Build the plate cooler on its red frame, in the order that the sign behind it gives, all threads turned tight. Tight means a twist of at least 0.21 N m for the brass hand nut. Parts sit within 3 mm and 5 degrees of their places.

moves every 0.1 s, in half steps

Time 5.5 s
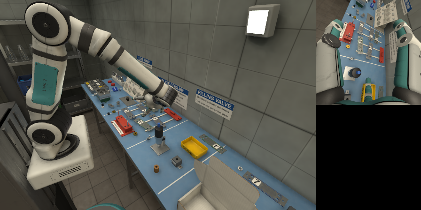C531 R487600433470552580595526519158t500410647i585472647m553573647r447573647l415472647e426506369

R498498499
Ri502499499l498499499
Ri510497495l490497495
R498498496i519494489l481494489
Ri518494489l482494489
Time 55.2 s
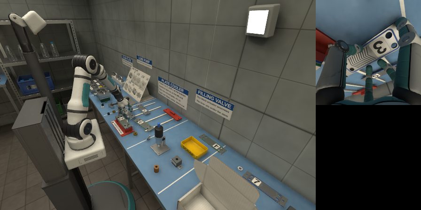C531 R429690543526595518578468554049t500467646i589471645m518527646r483527646l410471645e397558461

R487450488
R484434485
R481428486
R487450488
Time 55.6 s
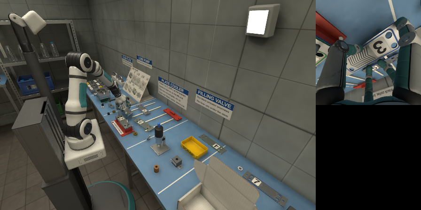C531 R426677540526595519577468554049t500467646i589471645m518527646r483527646l410471645e394553451

hold
hold
hold
R500478497499500504500
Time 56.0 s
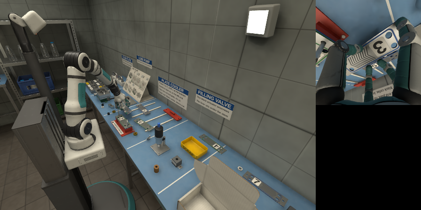C531 R425675540526595518578468555049t500467646i589471645m518527646r483527646l410471645e393552450

R500452494498500506500
R503426481494502510500
R506414460490502515500
R511432427487502515500
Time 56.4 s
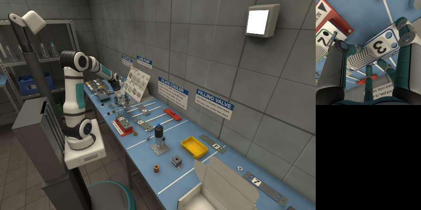C531 R425662535519597514580477555049t500467646i589471645m518527646r483527646l410471645e393549441

R515460401485500516500
R517484387484500518500
R518496385484500518500
R515506396487500515500
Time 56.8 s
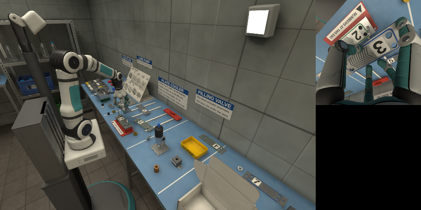C531 R428657513507600503582493557049t500467646i589471645m518527646r483527646l410471645e391546427

R512514414491500513500
R508520446494500510500
R504522474
R501514493
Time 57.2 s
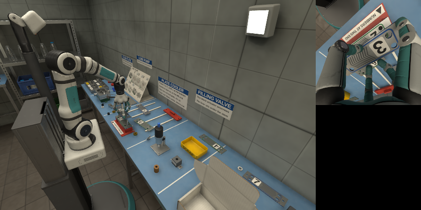C531 R430661501499600499582501557049t500467646i589471645m518527646r483527646l410471645e390546424

R500504497499500501500
hold
hold
R500502497
